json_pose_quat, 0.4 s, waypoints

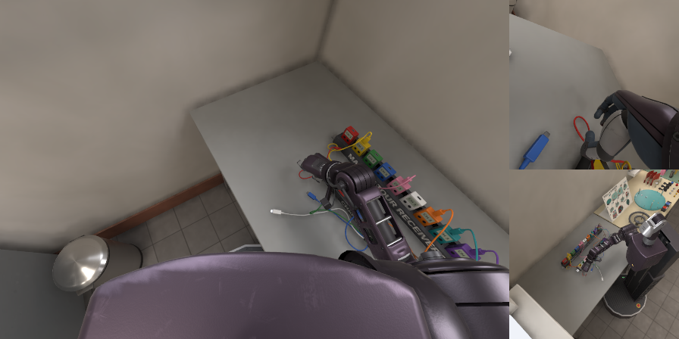R 399 -178 846, 22 -15 -96, 71 70 5, 14, tips 14 21 91, 14 58 92, 5 36 62, -8 34 56, -17 33 50. Base. Head 0 63. Camera 113 -2 1434, 45 0 -89, 0 -100 0
{"arm": {"position": [0.399, -0.178, 0.846], "rotation": [0.130, 0.384, 0.914, -0.027], "gripper": 0.014, "thumb": [0.014, 0.021, 0.091], "index": [0.014, 0.058, 0.092], "middle": [0.005, 0.036, 0.062], "ring": [-0.008, 0.034, 0.056], "little": [-0.017, 0.033, 0.050]}, "base": [0.000, 0.000, 0.000], "head": [-0.001, 1.099]}

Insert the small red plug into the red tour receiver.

{"arm": {"position": [0.399, -0.188, 0.803]}, "head": [0.002, 1.098]}
